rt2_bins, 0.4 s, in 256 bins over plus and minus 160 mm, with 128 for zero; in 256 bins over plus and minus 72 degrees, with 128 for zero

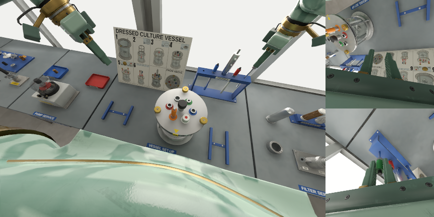R 597 -279 1074, 0 0 -100, -84 54 -1, 16. L 374 281 1145, 0 -42 -91, 50 79 -36, 26. Base. Head 15 62. Camera 119 16 1385, 46 12 -88, 25 -97 0

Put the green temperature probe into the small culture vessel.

0 128 128 176 128 128 128 255 128 128 128 128 128 128 195 128 128 128 128 128
